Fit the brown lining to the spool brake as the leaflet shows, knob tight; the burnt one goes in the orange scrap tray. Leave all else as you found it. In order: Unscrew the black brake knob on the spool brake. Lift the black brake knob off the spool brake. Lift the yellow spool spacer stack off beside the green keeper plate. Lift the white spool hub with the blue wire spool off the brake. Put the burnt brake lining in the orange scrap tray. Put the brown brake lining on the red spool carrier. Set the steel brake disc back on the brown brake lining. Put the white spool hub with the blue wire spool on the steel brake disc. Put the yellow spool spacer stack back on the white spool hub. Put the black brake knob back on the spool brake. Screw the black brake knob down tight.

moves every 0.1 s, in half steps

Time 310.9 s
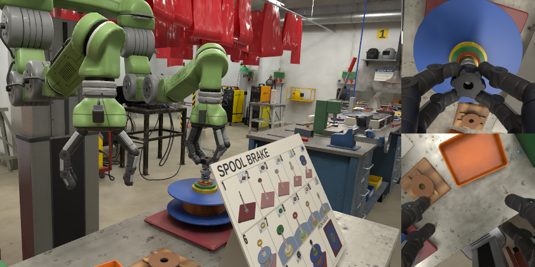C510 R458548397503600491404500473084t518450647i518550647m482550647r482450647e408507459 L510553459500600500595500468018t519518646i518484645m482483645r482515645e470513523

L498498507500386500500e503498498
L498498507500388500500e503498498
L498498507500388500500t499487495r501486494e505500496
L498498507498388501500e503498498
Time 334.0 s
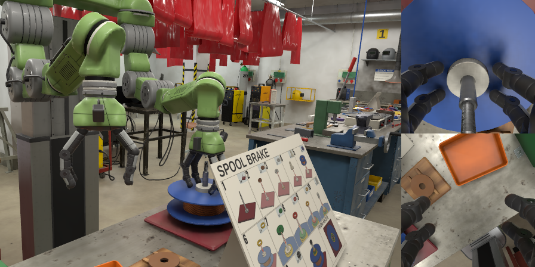C510 R458548397503600491404500473084t518450647i518550647m482550647r482450647e408506459 L509571459500600500578499437052t519533647i518465646m482465646r482534646e468517525

Lt500490500i500510500m500511500r500490500
L501508502500498500500t500488500i500512500m500512500r500488500
Lt500488500i500512500m500512500r500488500
Lt500499499i500504500m500504500r500499500
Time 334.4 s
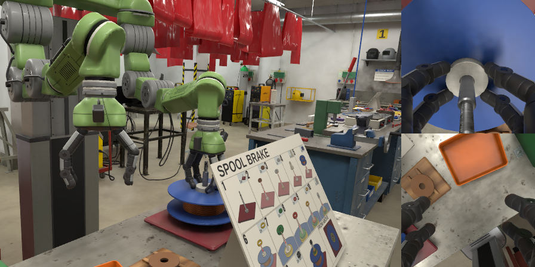C510 R458548397503600491404500473084t518450647i518550647m482550647r482450647e408506459 L510570459501600500578499438037t519525648i518472647m482475647r482522647e469517524

Lt500488495i500519494m500514495r500485494
Lt500475488i500537483m500532485r500469484
Lt500465482i500546474m500542476r500458474
L498502504t500467483m500540478r500460476
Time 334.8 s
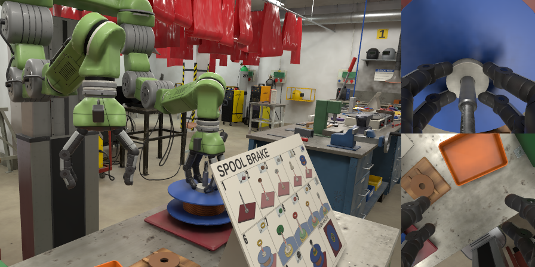C510 R458548397503600491404500473084t518450647i518550647m482550647r482450647e408506459 L510571459501600500578499438031t519523645i518475645m482479645r482520644e469517525

L498492504t499468484i500544476r500461477
L498480504t499469485i500543477m500538479
L498466504i500543476
L500444503
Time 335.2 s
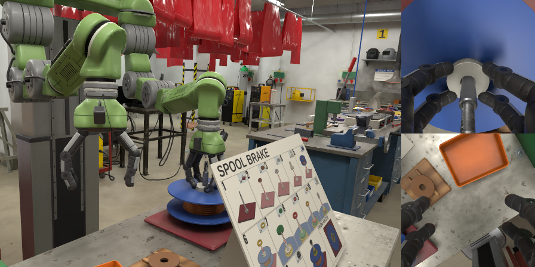C510 R459548396503600492404500473084t518450647i518550647m482550647r482450647e408506459 L510571459500600501578501438031t520522645i518476645m482479645r482520645e468517525

L500416503m500539477r500460476
L498400504
L498382504
L500380503
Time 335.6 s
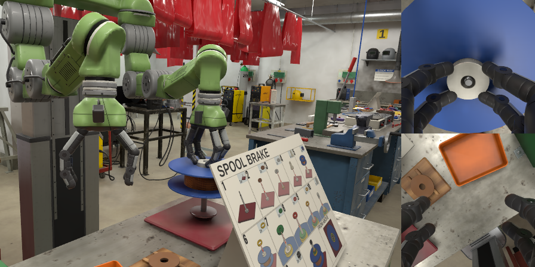C510 R458548397503600491404500473084t518450647i518550647m482550647r482450647e407506459 L510551459500600500578499438030t520522645i518476645m482479645r482520645e469508524

L500384503
L500400503
L500408503
L503426508500502500500
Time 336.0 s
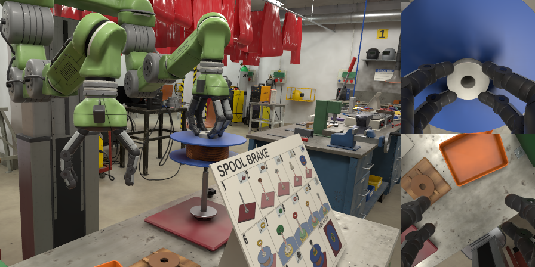C510 R459548397503600491404500473084t518450647i518550647m482550647r482450647e407506459 L510533460500600500578500438030t520522645i518476645m482479645r482520645e470495523

L512446513500506500500
L526466525500512500500
L542478541500520500500
L556486553500526500500e524500519
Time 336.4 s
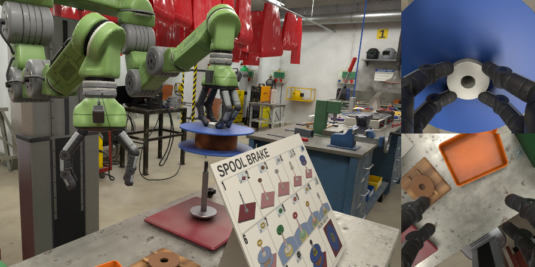C510 R458548397503600491404500473084t518450647i518550647m482550647r482450647e407506459 L515529464500600500572500431030t520522645i518476645m482479645r482520645e472490525

Re503496498 L564490560500528500500e531508519
L567494560500530500500e531502522
L565500559500532497500e529500523
L556520556502532499500
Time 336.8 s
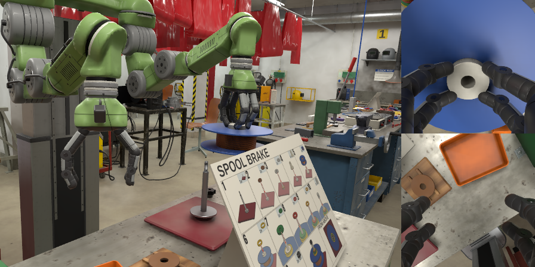C510 R459548397503600491404500473084t518450647i518550647m482550647r482450647e407505459 L532532478500600500552500415030t520522645i518476645m482479645r482520645e479492530

L551536549500532500500
L546548543499532498500
L541556539499532498500
L537558537499530498500
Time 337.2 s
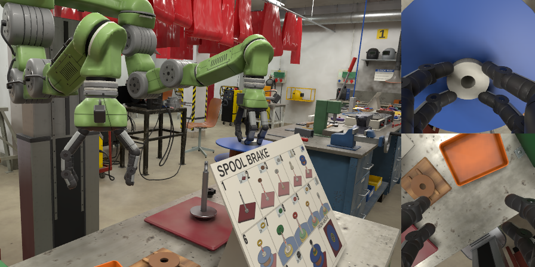C510 R459548397503600491404500473084t518450647i518550647m482550647r482450647e407505459 L543545486499600500530500405030t520522645i518476645m482479645r482520645e483499534

L537558537500530497500
L538558539500530497500
L537558537499530498500
L536556536499530498500
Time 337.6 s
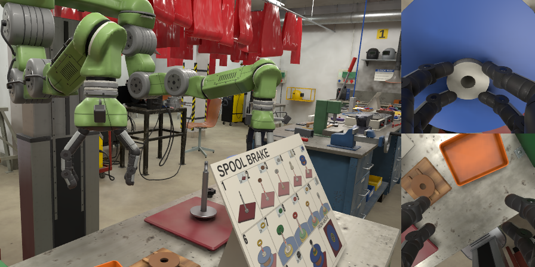C510 R459548397503600491404500473084t518450647i518550647m482550647r482450647e407505459 L551559493500600500511500401030t520522645i518476645m482479645r482520645e487506537

L534552532499528498500
L526548525499522498500
L513544515499514498500
L503536508
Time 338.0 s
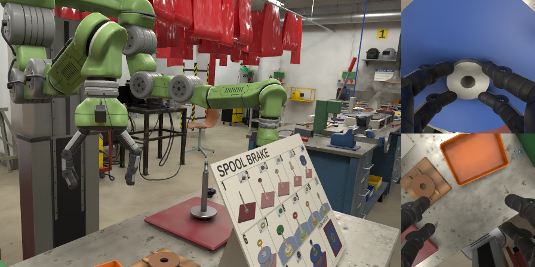C510 R459548397503600491404500473084t518450647i518550647m482550647r482450647e407505459 L558574499499600500494500400030t520522645i518476645m482479645r482520645e490511539

L497522500
L496510498500500497500
L494504499500502497500
L494510499499502498500t499484494i500524491m500522491r500478491
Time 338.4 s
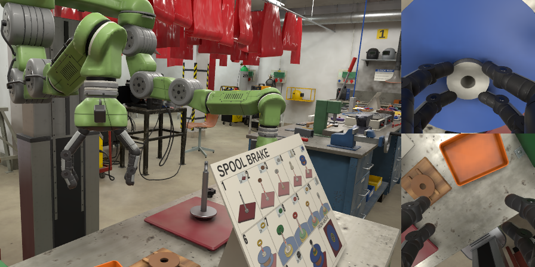C510 R459548397503600491404500473084t518450647i518550647m482550647r482450647e407505459 L558580499500600500493500400030t520522645i518476645m482479645r482520645e490514539

Lt500499500i500501500m500501500r500499500
L494500502t500501500i500499500m500499500r500501500
Lt500501500i500499500m500499500r500501500
L494502502501498502500t500501500i500499500m500499500r500501500
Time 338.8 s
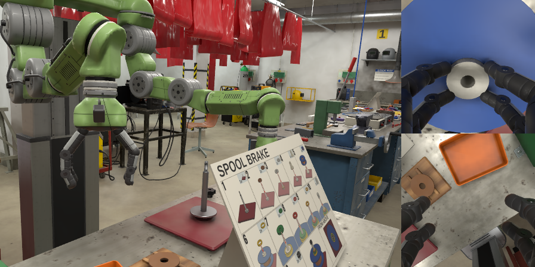C510 R458548397503600491404500473084t518450647i518550647m482550647r482450647e407505459 L558580498501600500493500400036t521525646i518473646m482477645r482523645e491514539

Lt500502500i500499500m500498500r500502500
Lt499510500i500492500m500489500r500511500
Lt498517500i500484500m500481500r500519500
Lt498517500i500483500m500482500r500518500
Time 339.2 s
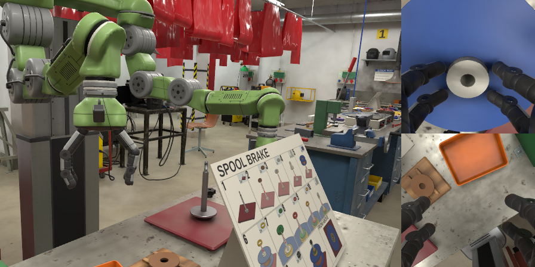C510 R458548397503600491404500473084t518450647i518550647m482550647r482450647e407505459 L557580498500600500493500400051t520534646i518467646m482468646r482531646e491514539

Lt499507500i500485500m500485500r500514500
Lt500500501i500490501m500491501r500509501
L500492503r500506501
L498478504i500498501m500498501
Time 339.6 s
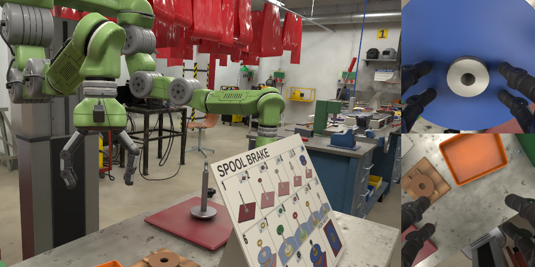C510 R458548397503600491404500473084t518450647i518550647m482550647r482450647e408505459 L557579499500600500493500400074t519541647i518451647m482453646r482546646e491514539

L492456499498500497500t500496500i500507500m500507500r500493500
L480434490496502491500t500488498i500522498m500522498r500478498
L467426482497506482500t500490498i500519498m500518498r500481498
L451430474495508474500t500499500i500506500m500506500r500495500
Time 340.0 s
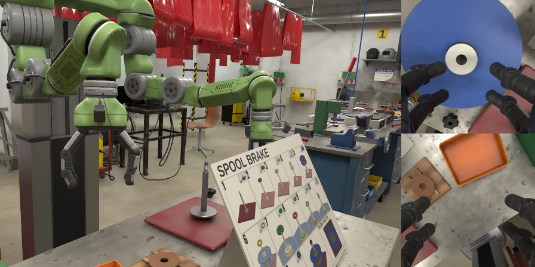C510 R459548397503600491404500473084t518450647i518550647m482550647r482450647e407505459 L554567496508600498492498400048t519531645i518468646m482469645r482530645e484513540

L441436467492510469500t500510501i500492501m500491501r500510501
L440438465494512468500t500515501i500484501m500483501r500518501
L441438464494512468500t500503501i500496501m500495501r500506501
L441442464492510469500t500504500i500495500m500495500r500506500
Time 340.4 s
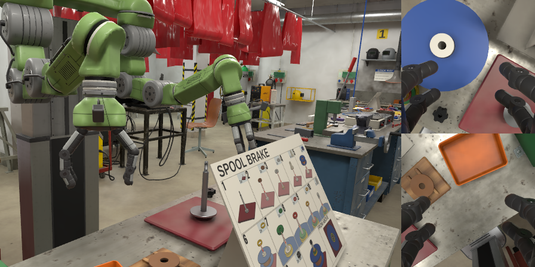C510 R458548397503600491404500473084t518450647i518550647m482550647r482450647e408505459 L542554489531595491483496402069t519543647i518458647m482458647r482542646e468517544

L438450463492510469500t500503500i500497500m500497500r500504500
L436456463492512466500t500510500i500490500m500490500r500510500
L434464461492512466500t500504500i500496500m500496500r500504500
L430472459492510466500t500506500i500493500m500493500r500507500
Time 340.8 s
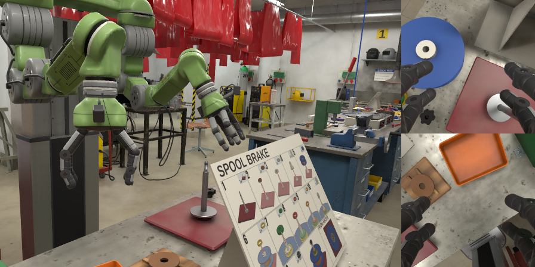C510 R458548397503600491404500473084t518450647i518550647m482550647r482450647e408505459 L528543479555581481473495404080t519548647i518452647m482452647r482548647e455522549

L429482458492510466500i500496500m500496500r500503500
L426490457491512467500t500505500i500495500m500494500r500505500
L428498456492512469500i500496500
L432506458492512466500t500503500m500497500r500503500
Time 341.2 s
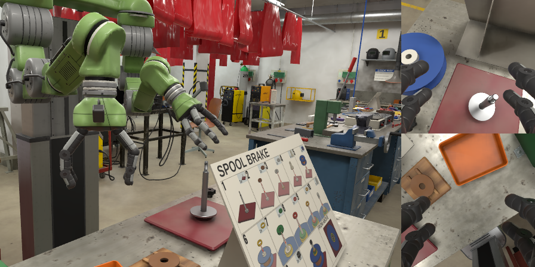C510 R458548397503600491404500473084t518450647i518550647m482550647r482450647e408505459 L513541469571565471464498407091t519553647i518447647m482447647r482553647e446528555

L441520464493510470500m500498500r500502500
L453538470495508479500r500502500
L473560477496504488500
L492584486498502494500
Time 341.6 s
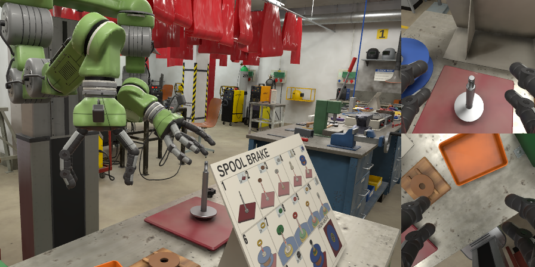C510 R458548397503600491404500473084t518450647i518550647m482550647r482450647e408505459 L505548463578554466460500408093t519555647i518446647m482445647r482555647e443533558

L502596493
L508600497
L509584498
L506558501
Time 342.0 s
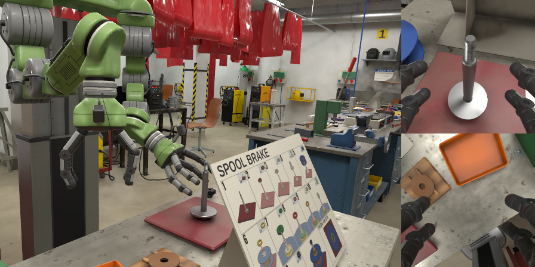C510 R458548397503600491404500473084t518450647i518550647m482550647r482450647e408505459 L506570461578553466460500408093t519555647i518446647m482445647r482555647e443539559

L502532503
L500512503
L500502503
hold
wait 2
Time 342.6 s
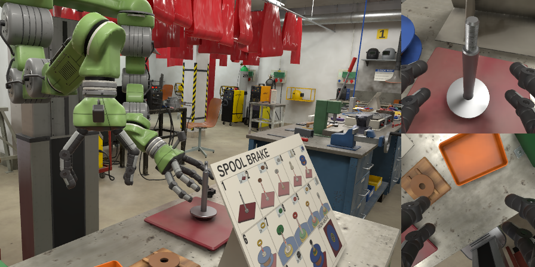C510 R458548397503600491404500473084t518450647i518550647m482550647r482450647e408505459 L507573461578553466460500408093t519555647i518446647m482445647r482555647e443540559

L506512498t499499500m500501500r500499500
L514528495t499498500i500501500m500502500r500498500
L518544491t500495500i500505500m500506500r500494500
L520554493t500499500i500501500m500501500r500499500
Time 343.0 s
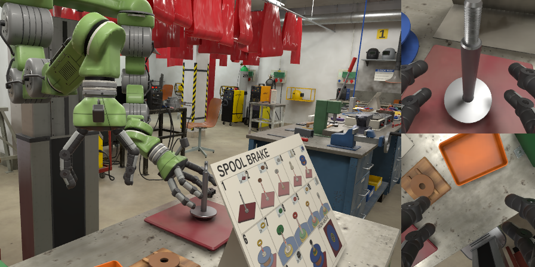C510 R458548397503600491404500473084t518450647i518550647m482550647r482450647e408505459 L509577460578553466460500408091t518553647i518446647m482447647r482554647e444541557

L512546496502502499500t500496500i500506500m500506500r500493500
L503530500t500500499i500502500m500502500r500498500
L500514503t500497500i500504500m500504500r500495500
Lt500495500i500506500m500506500r500495500
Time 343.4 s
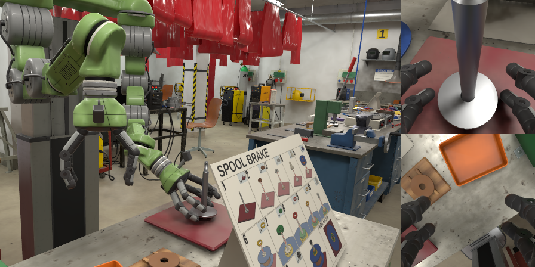C510 R458548397503600491404500473084t518450647i518550647m482550647r482450647e408505459 L511586459578553466459501409084t518550646i518451647m482451647r482549647e444542555

Lt500489501i500511500m500511500r500490500
Lt500490500i500511500m500512500r500493500
L498498501498500501500t500492500i500511500m500512500r500496500
Lt500493500i500512500m500499500r500501500
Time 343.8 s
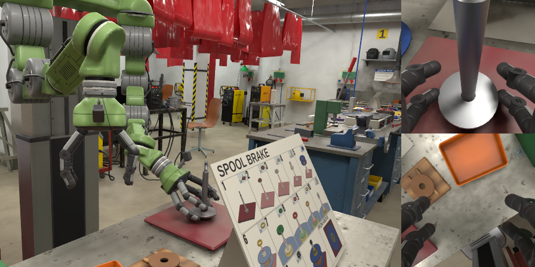C510 R458548397503600491404500473084t518450647i518550647m482550647r482450647e408505459 L511586459578553466459501409060t518539647i518463647m482459647r482544647e444542555

Lt500489500i500505500
Lt500495500i500506500
Lt500494500
Lt500498499i500506498m500506499r500494499
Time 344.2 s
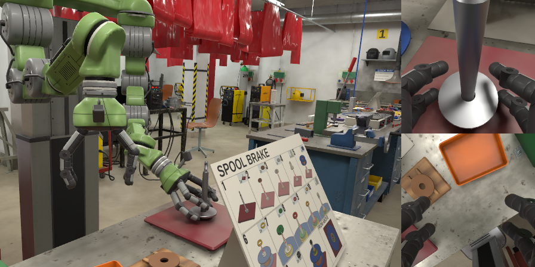C510 R458548397503600491404500473084t518450647i518550647m482550647r482450647e408505459 L511586459578553465459500409044t518530647i518470647m482457647r482545647e444542555

Lt500493498i500512497m500514499r500487499
Lt500489497i500518495m500521497r500479498
Lt500490497i500516495m500522496r500479497
Lr500479497
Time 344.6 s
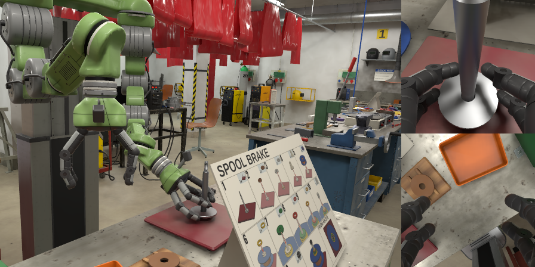C510 R458548397503600491404500473084t518450647i518550647m482550647r482450647e408505459 L511586459578553465459500409017t518520644i518487643m482459647r482542646e444542555

L500496503i500503499
L500488503m500521497
L498474501
L498450501
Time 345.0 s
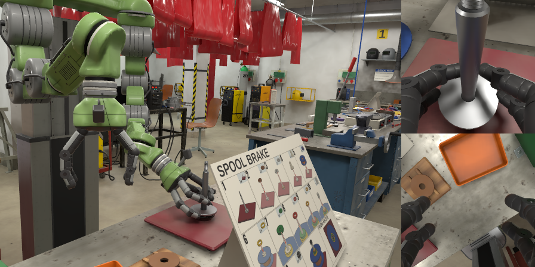C510 R458548397503600491404500473084t518450647i518550647m482550647r482450647e408505459 L511583459578553465459500409012t518518643i518490641m482459646r482542646e444542556

L500428503
L500408503
L498398501
L498394501500498500500
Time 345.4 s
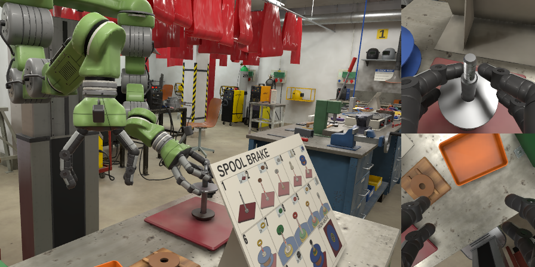C510 R458548397503600491404500473084t518450647i518550647m482550647r482450647e408505459 L511566459577553465459500409012t518518643i518490641m482459647r482542646e444538556

L500394503
L502406506
R501498504 L505422511
R511500515496498498500 L519448526500494503500
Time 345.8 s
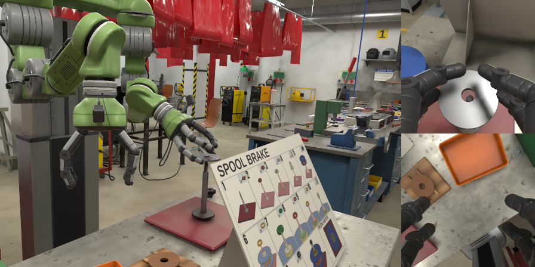C510 R458548397503600491404500473084t518450647i518550647m482550647r482450647e408505459 L512546460578553466459500409012t518518643i518490641m482459647r482542646e445533554

R527500527492496496500 L533472545501488504500
R550502545487492492500 L549486563500484507500
R569506561485488489500 L558492576500480507500
R579508571481486487500 L564496584500480507500
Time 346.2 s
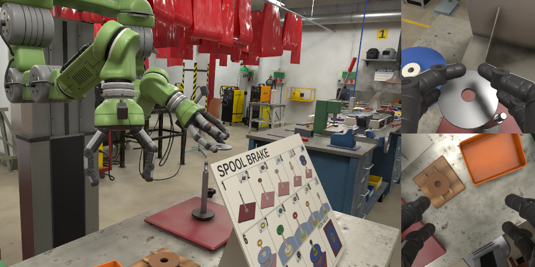C510 R469549405509598483406503467084t518450647i518550647m482550647r482450647e409510465 L521542472578557474469499405012t518518643i518490641m482459647r482542646e446532557

R582506574479486485500 L564496584502480509500
R580508572479484485500 L563494583502480509500
R582508571479484485500 L562494581503480508500
R582510571479486485500 L564494580503480508500
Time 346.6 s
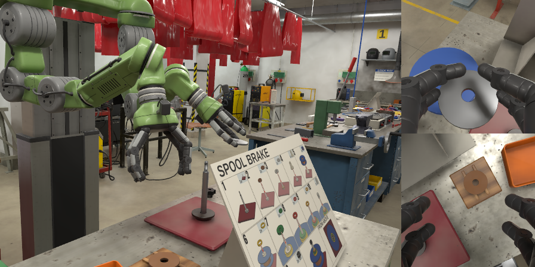C510 R487551420521593470410506456084t518450647i518550647m482550647r482450647e410517474 L536542490577562486483498401012t518518643i518490641m482459647r482542646e447530559

R579508571479486485500 L565494581503480508500
R576508576479484485500 L563496583502480509500
R568508582478482484500 L562494581502480509500
R544510590477482482500 L560492578500480507500
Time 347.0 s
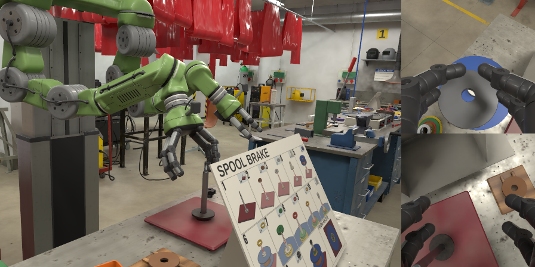C510 R504553436534585459417507445084t518450647i518550647m482550647r482450647e412523482 L550541508574568497498498400012t518518643i518490641m482459647r482542646e452529559

R515510598474482482500 L554494574502480506500
R482510600474482482500 L541494556504486505500
R454508596477482482500 L524494537502490503500
R437508591479484485500 L509496516
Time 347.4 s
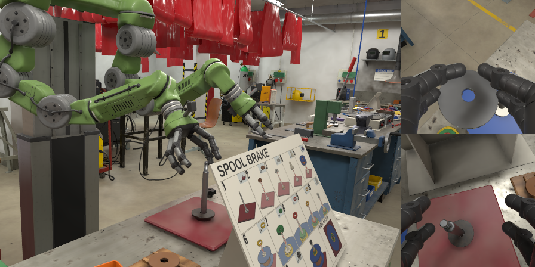C510 R505554454548573451424506435084t518450647i518550647m482550647r482450647e398531491 L560541520571571505507500400012t518518643i518490641m482459647r482542646e457527557

R431508585479484485500 L500496503
R434510579479486488500e410528499 Le502498499
R443514567479486488500
R468522544486490491500
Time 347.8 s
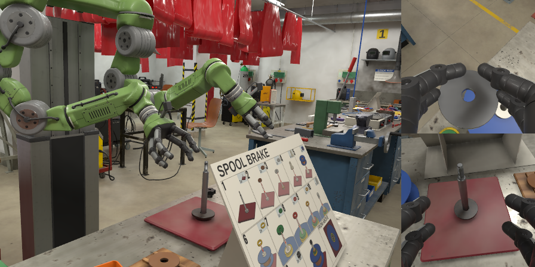C510 R490556474562557446434502425084t518450647i518550647m482550647r482450647e378536491 L560541521571571506509500400012t518518643i518490641m482459647r482542646e458527557

R496528518490494493500
R525538487
R549546462497498500500
R561548448
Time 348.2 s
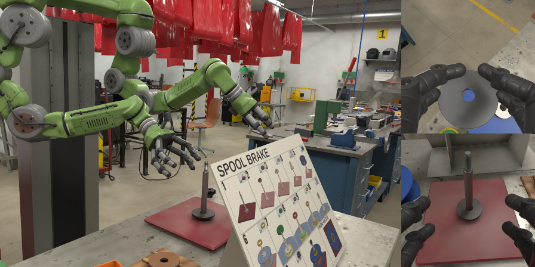C510 R495564472565553446436500423084t518450647i518550647m482550647r482450647e379539491 L560541521571571506509500400012t518518643i518490641m482459647r482542646e458527557

R563546447
R548536457
R530522470
R511510485
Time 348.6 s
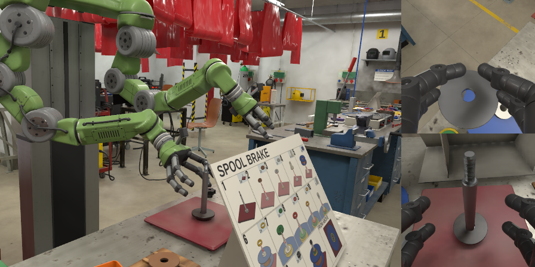C510 R506572463565553446436500423084t518450647i518550647m482550647r482450647e388541492 L561541521571571506509500400012t518518643i518490641m482459647r482542646e458527557

R501502494
hold
hold
hold
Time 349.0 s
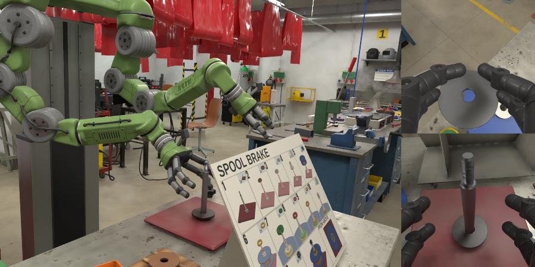C510 R507572463565553446436500423084t518450647i518550647m482550647r482450647e389541492 L560541521571571506509500400012t518518643i518490641m482459647r482542646e458527557

hold
R497500500
R496500498
hold
hold
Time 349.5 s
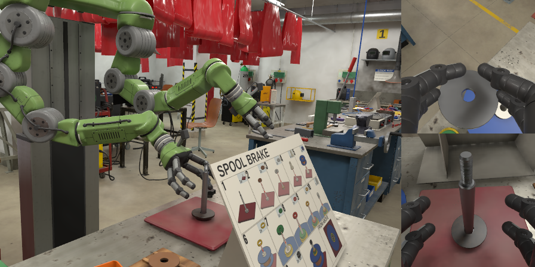C510 R506572462565553446436500423084t518450647i518550647m482550647r482450647e388541492 L560541521571571506509500400012t518518643i518490641m482459647r482542646e458527557

hold
R505514494t500501500i500499500m500499500r500501500
R512530489t500502500i500498500m500498500r500502500
R518548484t500505500i500494500m500494500r500506500
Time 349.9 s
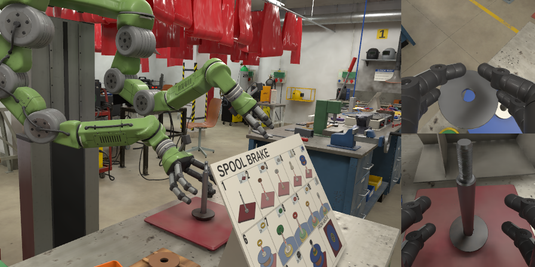C510 R509577461565553446436500423082t518451647i518549647m482549647r482451647e390542492 L560541521571571506509500400012t518518643i518490641m482459647r482542646e458527557

R518558484t500501500i500499500m500499500r500501500
R510550490502500499500t500505500i500492500m500493500r500507500
R500534497503502498500t500501500i500497500m500498500r500502500
R496516501t500503500i500495500m500495500r500505500
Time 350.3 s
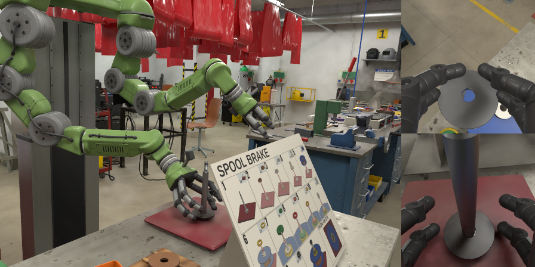C510 R511587459565553446435501424072t518455647i518543647m482544647r482456647e393544492 L561541521571571506509500400012t518518643i518490641m482459647r482542646e458527557

R496504501t500504500i500495500m500494500r500506500
Rt500510500i500495500m500489500r500511500
Rt500512500i500493500m500493500r500507500
R500498500498498501500t500512500i500489500m500500499r500500499
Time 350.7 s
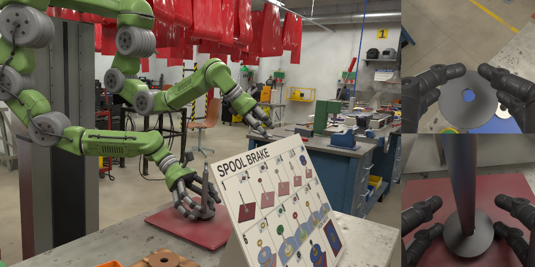C510 R511587459565553446435501424058t518464647i518538647m482538647r482462647e393544492 L560541521571571506509500400012t518518643i518490641m482459647r482542646e458527557

Rt500512500i500488500m500501500r500499500
Rt500505500i500489500
Rt500505500i500495500
R496498501t500502499i500498499m500496499r500504499
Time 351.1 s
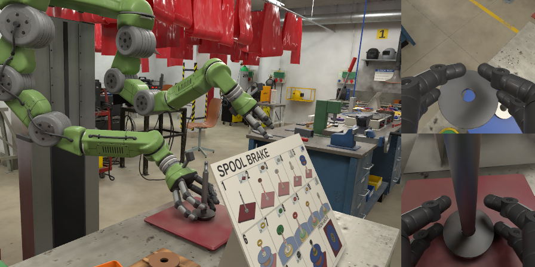C510 R511587459565553446436500423036t518474647i518526647m482540647r482461647e393544492 L560541521571571506509500400012t518518643i518490641m482459647r482542646e458527557

Rt500507498i500493498m500489499r500511499
Rt500511497i500485496m500482497r500518497
Rt500513496i500482494m500478496r500523496
hold
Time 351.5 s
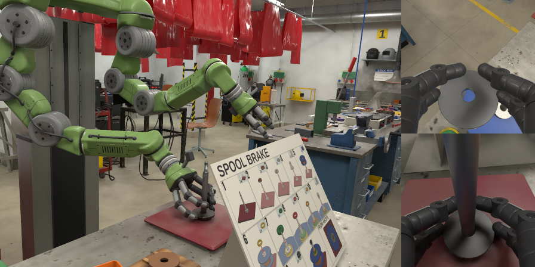C510 R511587459565553446436500423012t518485644i518513643m482537646r482463646e393544492 L560541521571571506509500400012t518518643i518490641m482459647r482542646e458527557

R498496501t500504498i500494497
R497486500i500499500
R497472500
R497446500t500499501
